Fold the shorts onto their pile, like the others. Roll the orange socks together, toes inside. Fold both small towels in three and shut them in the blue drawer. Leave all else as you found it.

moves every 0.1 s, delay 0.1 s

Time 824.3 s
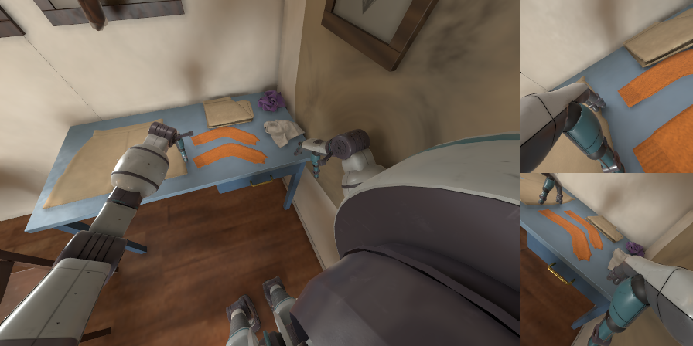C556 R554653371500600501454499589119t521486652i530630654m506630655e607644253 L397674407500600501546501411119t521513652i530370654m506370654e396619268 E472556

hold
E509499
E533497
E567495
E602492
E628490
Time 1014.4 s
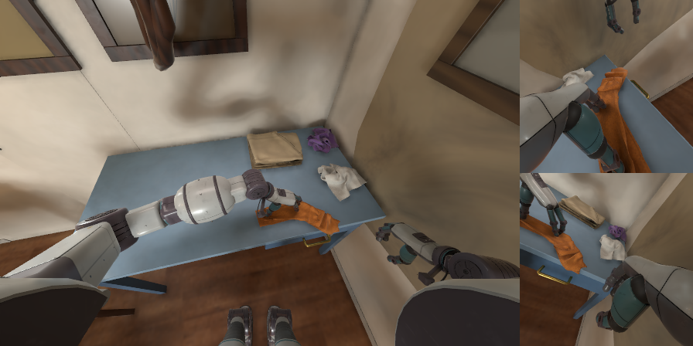C552 R613657295500600500497500600046t521525653i530591655m506591655e594631162 L525677339502600501402502479115t521509653i530374655m506373654e394622295 E500552

L478502497499503500500m500501501
L478502497500503500500m500502501
L477502498500503500500t501501500
L478502498500505501500
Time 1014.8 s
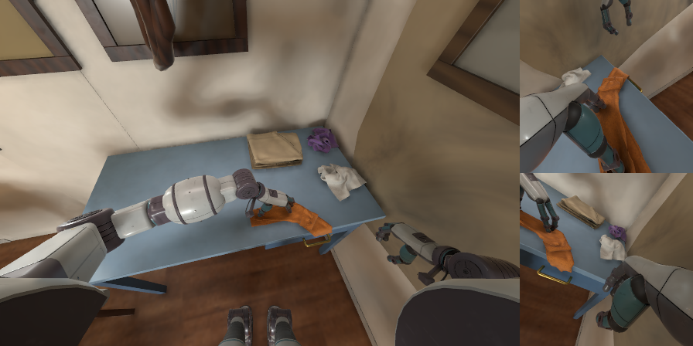C552 R613657295500600500497500600046t521525653i530591655m506591655e593631162 L518677338502600501402502482115t521509653i530374655m506373654e386618293 E500552

L477502498499506501500i500500499
L476502497499507500500t500501500
L475502497499507500500
L475502497499507500500
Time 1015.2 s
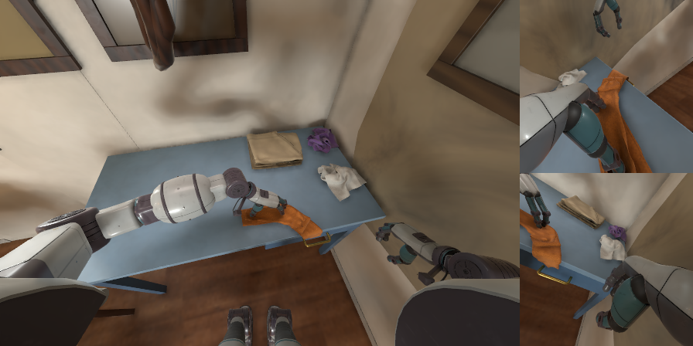C552 R613657295500600500497500600046t521525653i530591655m506591655e593631162 L509677337502600501401502489115t522510653i530375654m506374655e379614291 E500552

L476502498499507501500t499500500i500500501m500502500
L476502499499507501500
L478502500499507501500
L479502501499506500500
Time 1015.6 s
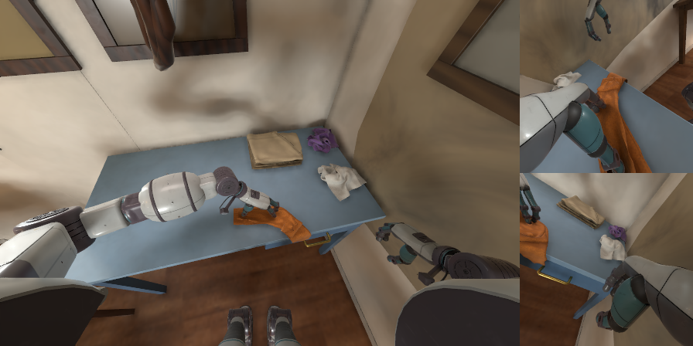C552 R613657295500600500497500600046t521525653i530591655m506591655e593631162 L499677336502600501400502500115t521509653i530374655m506374654e373609289 E500552

L482502502499506500500
L484502503500507500500
L486502504500507501500
L487502505500507501500
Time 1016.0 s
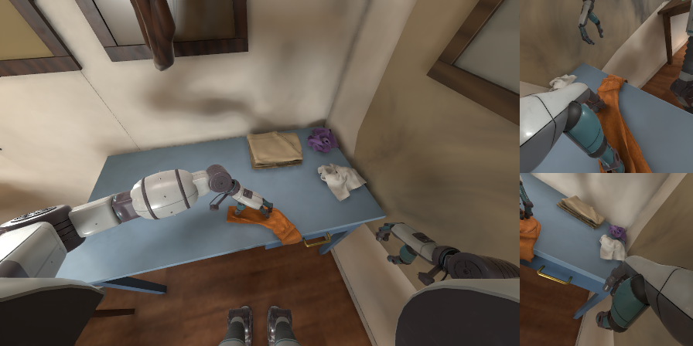C552 R613657295500600500497500600046t521525653i530591655m506591655e594631162 L493677337502600500400502508115t521510653i530374655m506374654e369606288 E500552

L487502506499507501500
L487502507499507500500i501501499
L487501508499507500500
L488502509500507501500
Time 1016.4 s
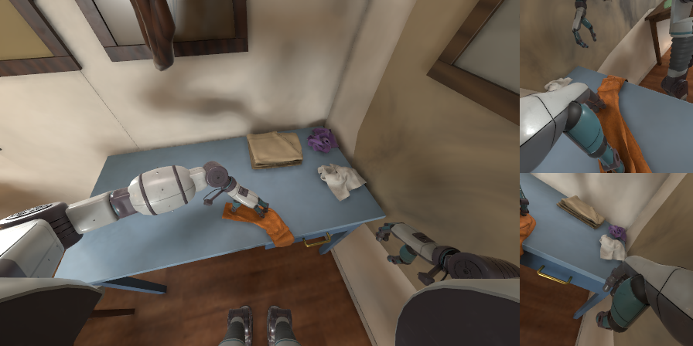C552 R613657295500600500497500600046t521525653i530591655m506591655e593631162 L488677339502600500402502519115t521510653i530375655m506374654e368604289 E500552

L489502509500507501500m501502501
L490502510500507500500i499499501
L490501511499507500500
L491502512499508501500
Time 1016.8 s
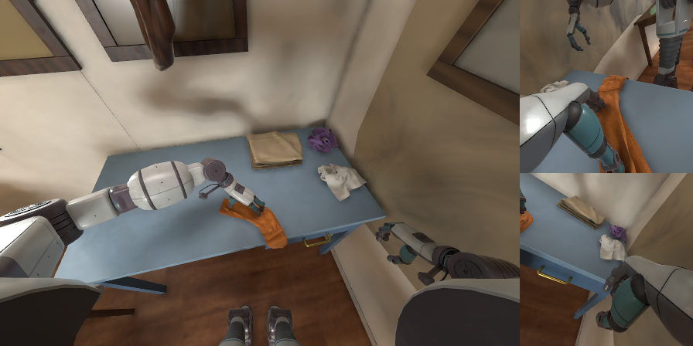C552 R613657295500600500497500600046t521525653i530591655m506591655e593631162 L484677342502600500404502527116t521510653i530374654m506374655e368602291 E500552

L493502514500507501500i500501500
L494502515500507501500m499501500
L493502516500507501500
L493502518500507501500i500496499
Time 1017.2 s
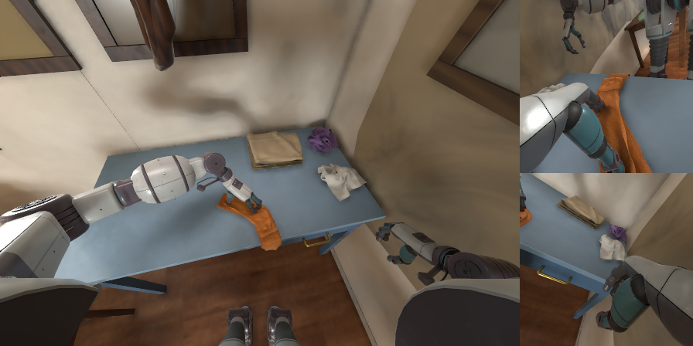C552 R613657295500600500497500600046t521525653i530591655m506591655e594631162 L481677347502600499407502538114t521510653i530378656m506375655e371602294 E500552

L493502519500507501500i500494498
L493502520500507501500
L493501520500507500500i500497498
L494502519500506500500i501496498
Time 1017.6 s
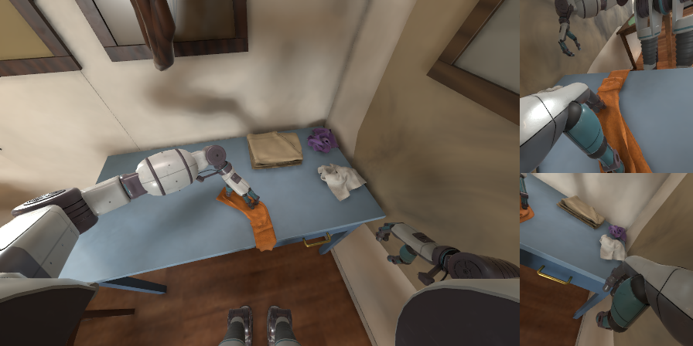C552 R613657295500600500497500600046t521525653i530591655m506591655e594631162 L479677353502600499411502546115t521510653i530376655m506374655e374601298 E500552

L496502515500504501500i501495497
L497501512500503501500i501492496
L498501507t500499500i500490495
L499502504i500489495m499501500
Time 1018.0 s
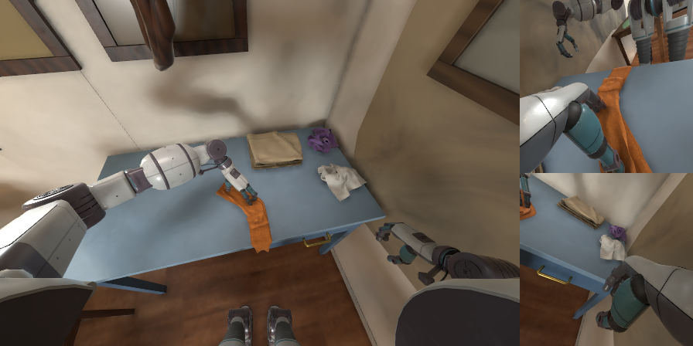C552 R613657295500600500497500600046t521525653i530591655m506591655e593631162 L477677360502600499414502552115t521510653i530375655m506375655e378601302 E500552

Li500497498
Li500504502
Li500507504m500501500
Lt499500500
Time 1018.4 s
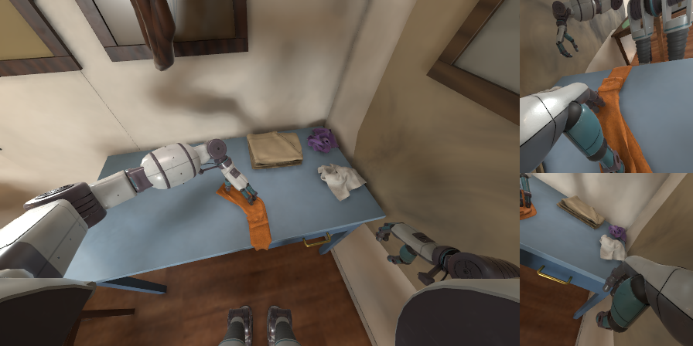C552 R613657295500600500497500600046t521525653i530591655m506591655e594631162 L477677360502600499414502552118t522510653i530369652m505374654e378601303 E500552

hold
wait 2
Li500499499
hold
Li500498498m501500500
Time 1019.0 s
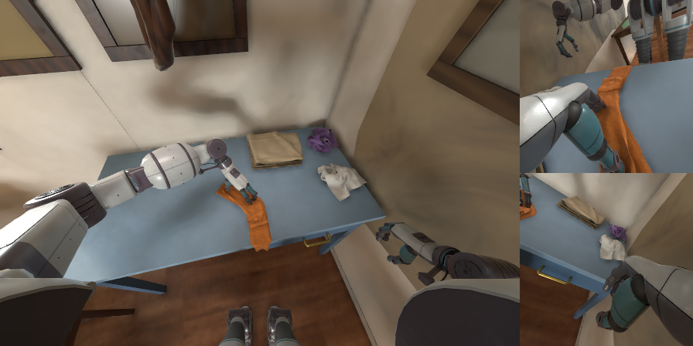C552 R613657295500600500497500600046t521525653i530591655m506591655e594631162 L477677360502600499414502552114t522510653i530377655m506375654e378601302 E500552

Li500495497
Li500494497
L500501501t499499500i500493496
L501501502i500492495m499500500 B499501500
L502501503i500493495 B497502500
L503501504i500499500 B496502500
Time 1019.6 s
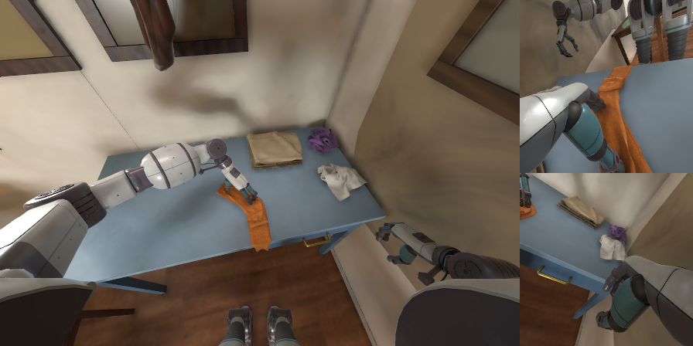C552 R613657295500600500497500600046t521525653i530591655m506591655e593631162 L477677360501600499414502552116t521510653i530373653m506374654e378601302 E500552

L503501505i500506503 B495503500
L504501507i500508504 B494504500
L504501509i500503502 B492504500
L504501510 B491505500
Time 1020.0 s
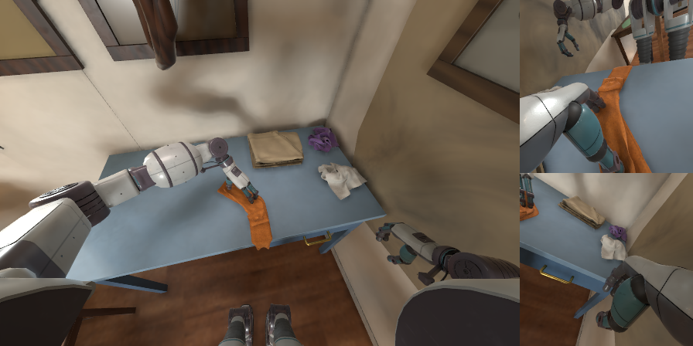C552 R613657295500600500497500600046t521525653i530591655m506591655e593631162 L478677362501600499414502552115t521510653i530375654m505374654e380601304 E500552

L505501511t500499500m500500501 B490506500
L507501512 B489507500
L506501513 B488507500
L507502513m500501500 B487507500
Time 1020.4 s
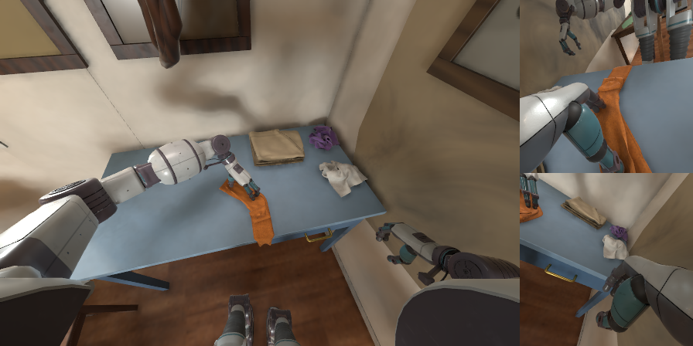C552 R613657295500600500497500600046t521525653i530591655m506591655e593631162 L480677367501600499415502552115t521509653i530374655m506373655e384602307 E500552

L508501514t500499500 B486507499
L508501515t501499500m500502500 B486508499
L508501515t501497500 B485509500
L508502516t501496501 B485509500
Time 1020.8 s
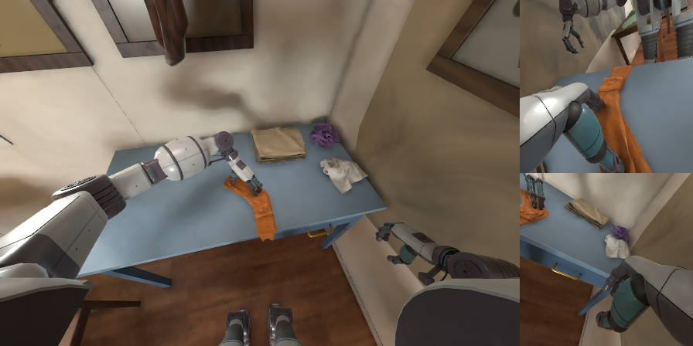C552 R613657295500600500497500600046t521525653i530591655m506591655e593631162 L483677372502600499414502552114t521509653i530374655m506374654e389602310 E500552

L508502516 B485509500
L509501516e515497512 B485509500
L509501516 B484509500
L509501517 B484509500
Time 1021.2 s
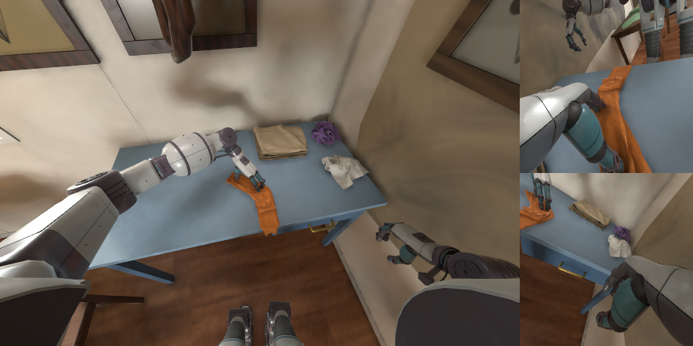C552 R613657295500600500497500600046t521525653i530591655m506591655e594631162 L486677378502600499415502552112t522506653i530374655m506374654e395602314 E500552

L509502516 B484509500
L508502516 B485509500
L508502516m501501500 B485508499
L508502515 B485508499
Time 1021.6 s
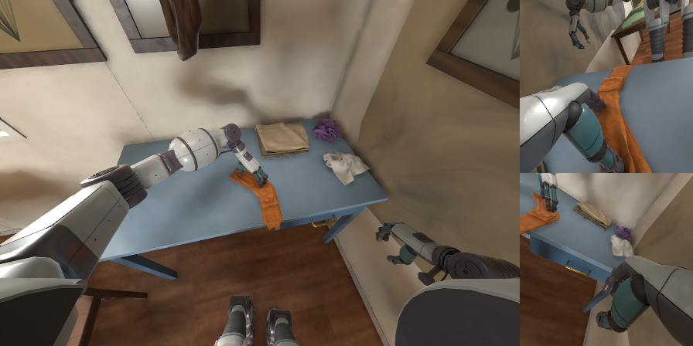C552 R613657295500600500497500600046t521525653i530591655m506591655e594631162 L490677385502600499415502552112t522506653i530374655m506374655e401601319 E500552

L508501515 B486508500
L508501513 B487508500
L506502513 B488507500
L506502512m499500500 B488507500
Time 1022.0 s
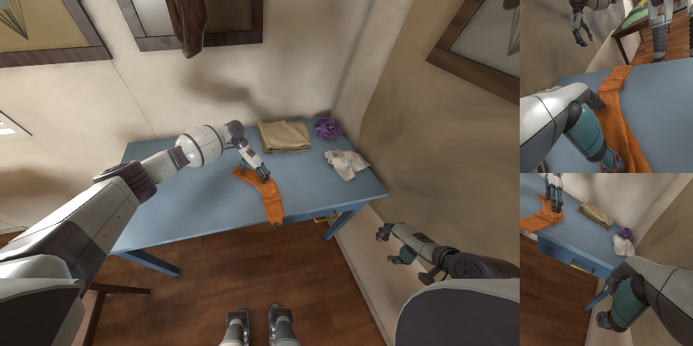C552 R613657295500600500497500600046t521525653i530591655m506591655e593631162 L493677391501600499414502552111t522506653i530374655m506375654e407601322 E500552

L506501511 B489506500
L505501510 B490505500
L504502509 B492505500
L504502508 B493504500
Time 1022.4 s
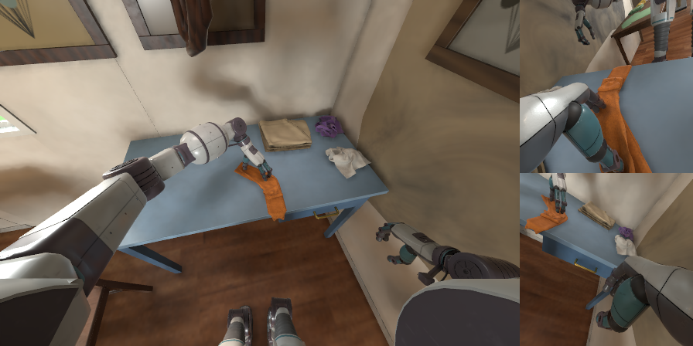C552 R613657295500600500497500600046t521525653i530591655m506591655e594631162 L495677395501600499414502552111t522506653i530374655m506374654e413600325 E500552

L503502506 B494504500
L502502505m500501501 B495503500
L502501503
L501502502 B498501500
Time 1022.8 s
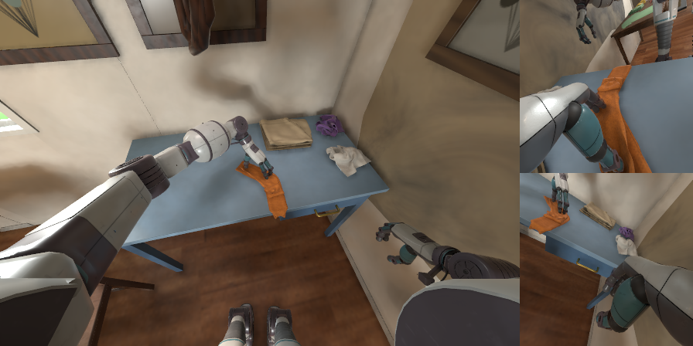C552 R613657295500600500497500600046t521525653i530591655m506591655e594631162 L497677398501600499415502552111t522505653i530374655m506374654e416599326 E500552

hold
L500502501t501499500
hold
hold
R495500504501499500500t501502500i500497500m500497500 L500498500t501498501i500502500m500502499
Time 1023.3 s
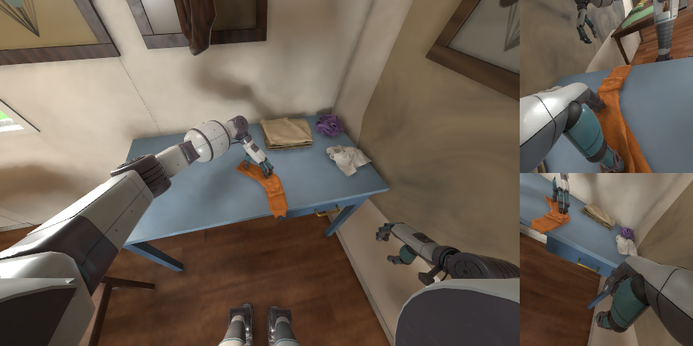C552 R613657295500600500497500600046t521525653i530591655m506591655e594631162 L497677398502600499415502552111t522505653i530374655m506374655e417599326 E500552

R489499508502498500500t501506500i500494500m500494500 L500496500
R481499513504497500500t500509500i500491500m500491500 L500494500m500502499
R476499517505496501500t500511500i500489500m500490500 L500494500t499499501i500501500m500502500
R471499520506495501500t500510500i500489500m500489500 L500493500t499497500i500504500m500505501
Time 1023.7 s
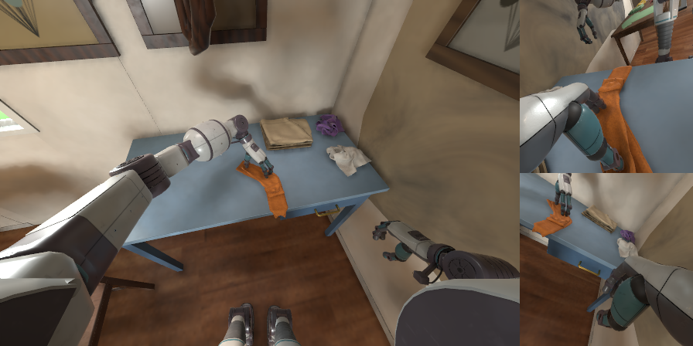C552 R609657298500600503494497600035t522530653i530586655m506586655e592632163 L497676398501600499414502552107t523503654i530376655m506376654e416599326 E500552

R468498522507494501500t500510500i500494500m500495500 L500494501t499494499i500508500m500508500
R467499523507494501500t500503500i500495500m500495500e488512512 L499496501t499494499i500510500m500510500
R467500523507494501500t500503500m500497500e488512513 L498499501t500494499i500510500m500510500
R467500523507494501500t500501499i500496499m500498499e487512513 L497500501t500493499i500510500m500510500
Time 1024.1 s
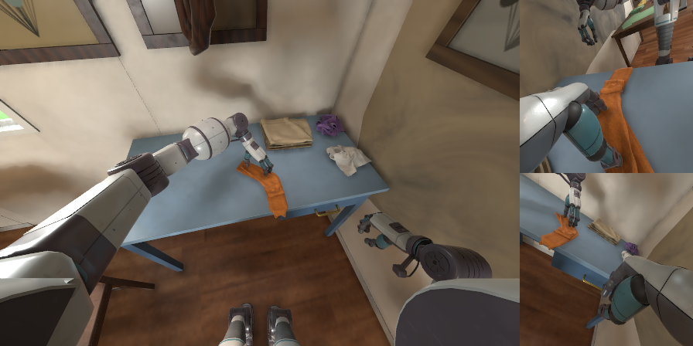C552 R596656307498599511487489598015t521541653i530576655m506577655e589636168 L497673398501600499414501552093t522498654i530384655m506384654e415598326 E500552

R467500522507494501500t501509498i500493498m500496499e488511512 L497501501t500491500i500511500m500511500
R466499523507496501500t500501500i500499500m500499500e492509513 L497499502t500490500i500510500m500510500
R466501522505498502500t500503500i500498500m500499500e501506512 L497501502t500497500i500504500m500505500
R465501522505499502500t499497501i500503501e497507512 L498501502t500498500i500504500m500503500
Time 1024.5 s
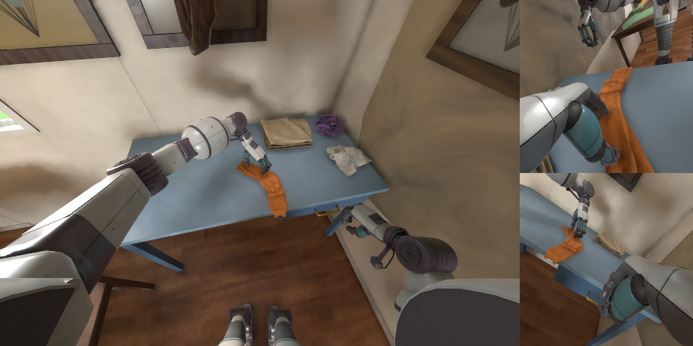C552 R583656316496598520480480596005t522546652i530570654m506572654e585641173 L495673399501600499414502552071t522489654i530397655m506397654e415598326 E500552

R464501521505500501500m500501500e497507512 L498499503t500498500i500502500
R463502520505500501500e496507512 L497501501t500497500
R463502520505500501500i500501500e492508515 L496501501t500498500i500502500m500501500
R463501521505500502500e494508515 L497498503t500492499i500506499m500504499
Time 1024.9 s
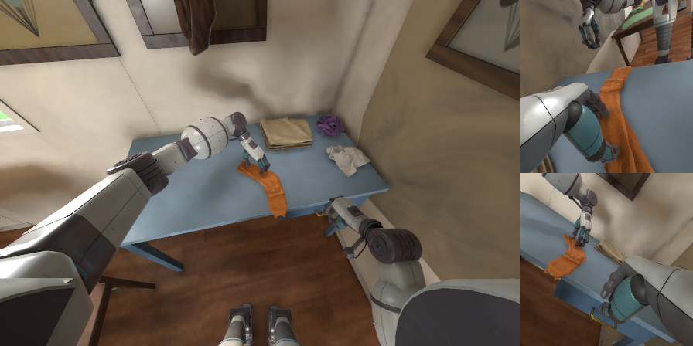C552 R568657325495596526480474594009t521543653i530573655m506573654e584644178 L494674399501600499414502552065t522485654i530401655m506400654e415598326 E500552

R463502521505500501500e495508516 L497500502t499500500i500501500m500501500
R463504520505499501500e501506516 L498503500t499500500i500498500
R464503521505500501500e494508517 L498500501t500502500
R465503521505500502500e491508518 L497498503m500499500
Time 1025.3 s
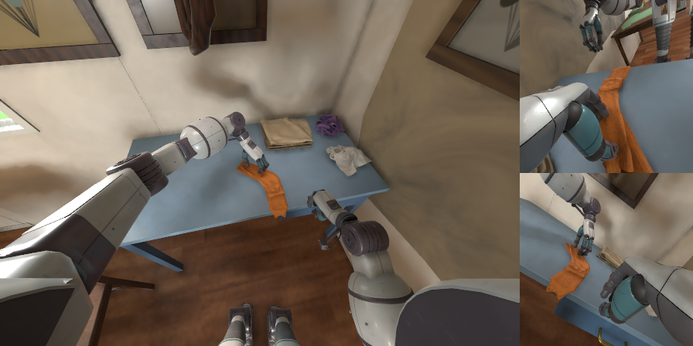C552 R554657334494595532480467592010t521543653i530573655m506574654e581647185 L493674400501600499414502552060t521483653i530403655m506402654e415598327 E500552

R466504522504500502500e494509519 L497500502
R468504523504499501500e498508522 L497502501
R470503525505500501500e502507525 L498500502
R472504526505500501500e501507525
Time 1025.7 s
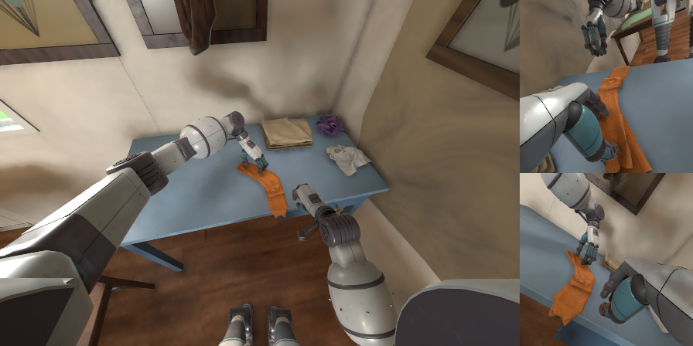C552 R540659343492592537480462590010t521543653i530573655m506574654e579651194 L492674401501600499414502552062t521483653i530401655m506401654e415597327 E500552

R473506525504500501500e504506527
R475507527504499501500e497507528
R476508529503499501500e498506530 L499498501
R477513530503500501500e498505531
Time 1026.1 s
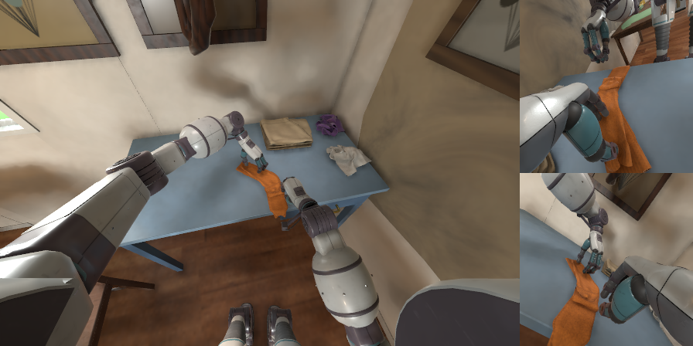C552 R529660354491590543481456588010t521543653i530573655m506574654e578654205 L492673401501600499414501552062t521483653i530401655m506401654e415597327 E500552

R479513532503500501500e496505531 L500500500
R481516529502500501500e500503529 L500504500
R483516526502500501500e501502526 L500508499
R488512521 L500504501
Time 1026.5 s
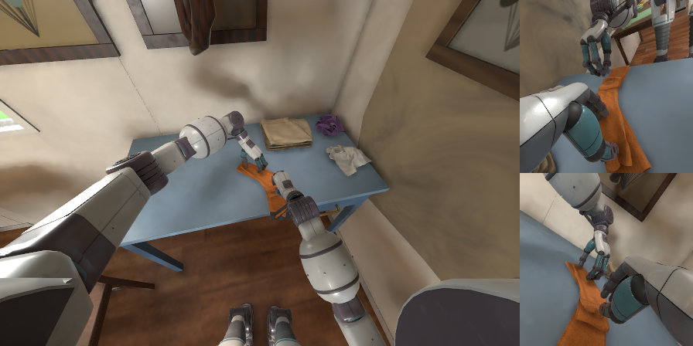C552 R520666366490589546481453587010t521543653i530573655m506574654e577656217 L492674401501600499414502552062t521483653i530401655m506401654e415597327 E500552

R492510515
R495505507
R498501502501500500500
hold
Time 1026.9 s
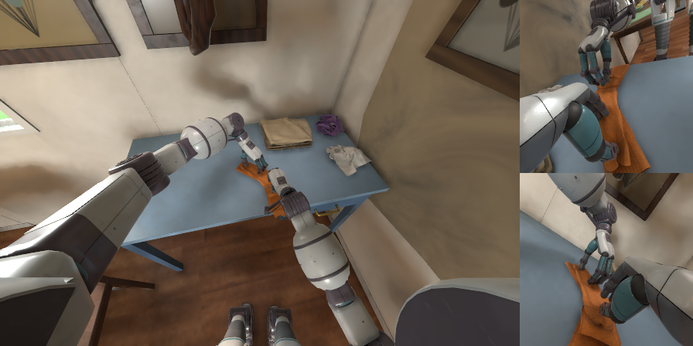C552 R516670373490588547482452586010t521543653i530573655m506574654e575657224 L492676401501600499414502552062t521483653i530401655m506401654e416598327 E500552

R501501500
hold
L500501500
L500505500
